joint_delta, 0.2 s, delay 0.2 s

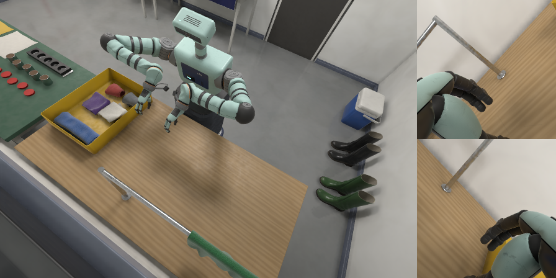R joints 112 61 -80 134 93 -107 135, 474 -91 1003, 18 0 -98, 98 -3 18, 45, tips 12 11 104, 18 68 105, 3 68 105. L joints 110 62 -79 133 90 -103 130, 478 89 1003, 17 -1 -98, -98 3 -17, 46, tips 13 -10 105, 18 -69 105, 3 -69 105. Torso joints 176. Base. Camera 906 480 1832, -49 -20 -85, -52 85 10

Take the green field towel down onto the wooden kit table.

R500499500499500500500500t501501500i500500500m500500500 L499501500500499501499501t500500500i500500500m500500500 B498632498
